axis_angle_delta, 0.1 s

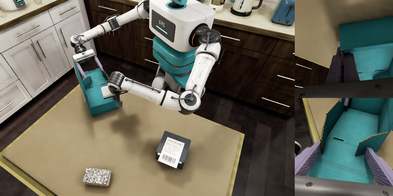R 508 -162 897, -6 87 -49, 100 6 -1, 99. L 479 66 900, -7 -47 -88, 99 -15 0, 3. Base. Camera 675 717 1632, -35 -57 -75, -85 52 0

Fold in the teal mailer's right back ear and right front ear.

right position: 1.4 0.7 -0.1; rotation: -0.01 0.00 -1.00 4.8; gripper: 9.9
left position: 0.0 0.0 -0.1; rotation: -0.62 -0.08 -0.78 0.3; gripper: 0.0
base: 0.0 0.0 0.0
